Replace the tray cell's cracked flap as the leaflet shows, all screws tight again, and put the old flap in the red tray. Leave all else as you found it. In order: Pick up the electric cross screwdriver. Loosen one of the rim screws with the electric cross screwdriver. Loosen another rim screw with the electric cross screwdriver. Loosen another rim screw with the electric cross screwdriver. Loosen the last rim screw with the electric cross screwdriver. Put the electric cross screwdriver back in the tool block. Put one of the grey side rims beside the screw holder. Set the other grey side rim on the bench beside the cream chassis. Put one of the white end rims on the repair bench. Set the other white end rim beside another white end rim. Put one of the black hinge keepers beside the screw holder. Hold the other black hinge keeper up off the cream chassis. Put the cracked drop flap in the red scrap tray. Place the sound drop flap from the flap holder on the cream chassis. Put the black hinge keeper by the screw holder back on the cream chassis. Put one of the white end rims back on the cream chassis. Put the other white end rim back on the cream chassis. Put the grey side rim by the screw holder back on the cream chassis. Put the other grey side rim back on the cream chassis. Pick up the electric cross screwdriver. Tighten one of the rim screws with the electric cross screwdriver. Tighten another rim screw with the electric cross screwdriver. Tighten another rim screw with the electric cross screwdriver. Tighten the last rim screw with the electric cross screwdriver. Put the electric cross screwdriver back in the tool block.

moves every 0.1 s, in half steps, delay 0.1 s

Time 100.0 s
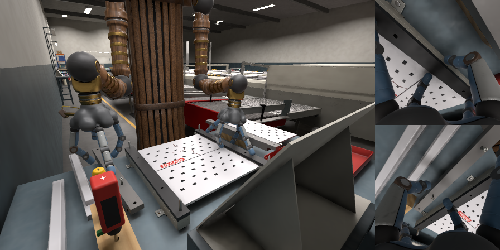C520 R441572382504600502581496558048t500466679i646500657m499534679r356500660e419526480 L550590443489599492581514557049t500535679i646500658m500466678r359500662e523528546

R602500521507500493500
R603502516508500491500
R596506512506502490500
R580516511505502491500
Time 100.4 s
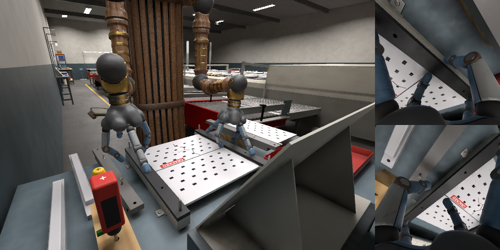C520 R460573385509599506582489557048t500466679i646500657m499534679r356500660e422525477 L550590443489599492581514556049t500535679i646500658m500466678r359500662e523528546

R551530508
R523544505500500496500
R508558502 Lm499499501
R499562502
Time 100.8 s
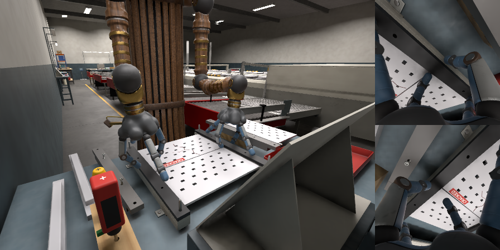C520 R468583386511599508581486556048t500466679i646500657m499534679r356500660e423525477 L550590443488599492581514556049t500535679i646500658m500466679r359500662e523528546

R497550501
R499532502
hold
R499502502500500500500
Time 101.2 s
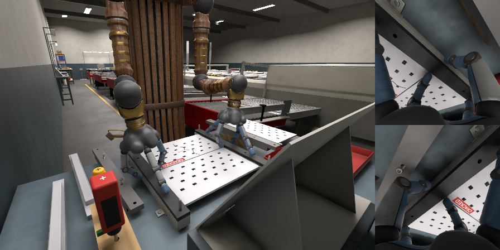C520 R468590385512599508581486556048t500466679i646500657m499534678r356500660e423525478 L550590443488599492581514556049t500535679i646500658m500466679r359500662e523528546

R499500502
hold
Rt500503500m501497500r498500498 Lt500496500m500503501
Rt500504500m501496500 Lt500495500m500505500
Rt500504500 Lt500495500m500505500
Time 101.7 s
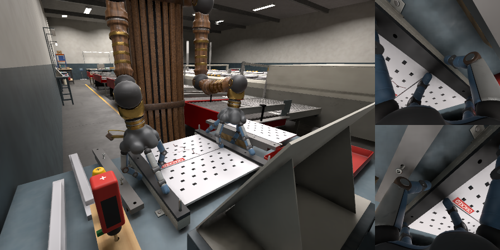C520 R468591385512599508581486556046t500468679i646500657m500533678r357500660e423525477 L550590443488599492581514556046t500532679i646500658m500467679r359500662e523528546

Rt500504500m500496500 Lt500494500m500506500
Rt500504500m500496500 Lt500500499m500506500
Rt500502500m500496500 Lm500506499
Rt500499500m500495500 Lm500507499
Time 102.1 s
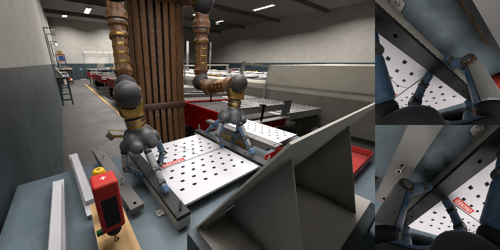C520 R468590386512599508581486556039t500472679i646500657m500530679r357500660e423525477 L550590443488599491581514556041t500531679i646500658m500471680r359500662e523528546

Rt500502499m500499499 Lm500507499
Rt500511495i496500503m500486493r499500499
Rt500520490i493500506m500474486r503500502 Lt500494497i499500501m500510495r496500497
Rt500524486i492500506m500467480r506500505 Lt500485493i493500506m499522488r500500499
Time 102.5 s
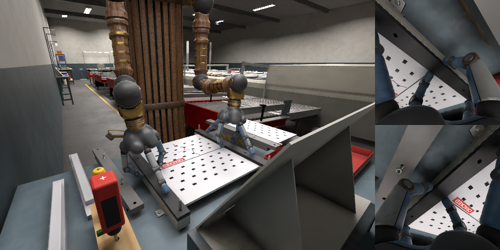C520 R468590385512599508581486556035t500473678i644500659m500528678r358500661e423525477 L550590442488599491581515556039t500531679i646500658m501473680r358500662e523528546

Rt500523487i492500506m500468481r507500506 Lt500477488m499532479r504500503
Ri492500506r507500505 Lt500477488i492500506m500532480r508500506
Ri492500506r508500505 Lt500478488i492500506r508500506
R501498503r508500505 Li492500506r508500506
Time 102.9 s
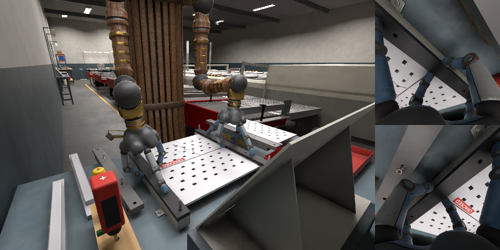C520 R468590385512599508581486556034t500474678i638500664m500527678r363500665e423525478 L550590442489599492581514557034t500529678i638500664m500475678r363500665e523528546

R501492503 L500496504i492500506r508500505
R501484503 L500488504r508500505
R500474500i492500505r508500505 L501476503i492500505r508500505
R500466500 L501468503
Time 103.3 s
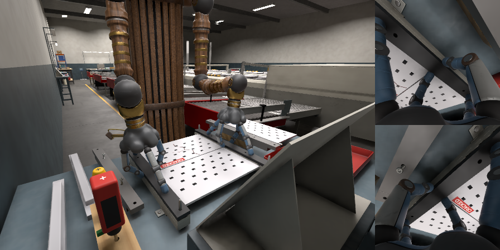C520 R468589386511599508581486556034t500474678i637500665m500527678r364500666e423525477 L550589443489599492581514557034t500529678i636500666m500475678r365500666e523528546

R499460502 L501464503i492500505r508500505
R499458502 L501460503
R499458502 L501458503
R497458501 L501460506
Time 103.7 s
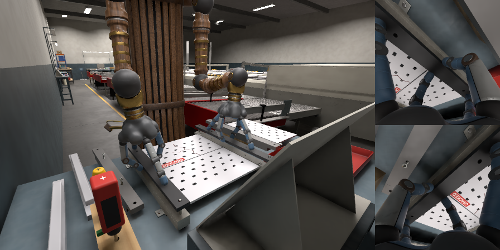C520 R468580385512599508581486556034t500474678i636500665m500527678r364500666e423525477 L550581443489599492581514557034t500529678i635500666m500475678r366500666e523528546

R486456492 L506464513
R471454482499500502500 L517470527
R456458473498500503500 L530480551
R450464467i492500505r508500505 L542490573501500498500
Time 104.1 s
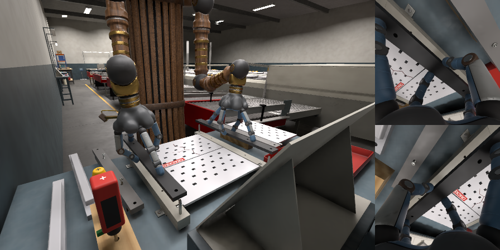C520 R462570381510599507582488557034t500474678i636500665m500527678r365500666e423524473 L554574449489599492581514557034t500529678i635500666m500475678r366500666e522528548

R458472472499500502500 L549496584
R471480482e509494482 L550498587503498499500e470498531
R487490494 L549500581504498498500
L542504570
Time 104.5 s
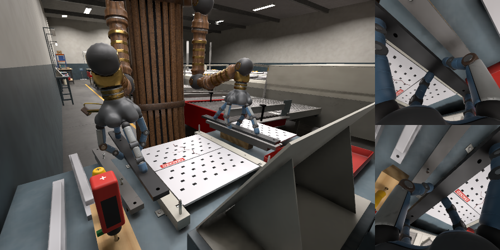C520 R455566377510599506582488557034t500474678i635500666m500527678r366500666e424523470 L565573467490599493581512557034t500529678i635500666m500475678r366500666e515528557

L529510548
R499496502499500502500 L516516528
L505522510
L501528503
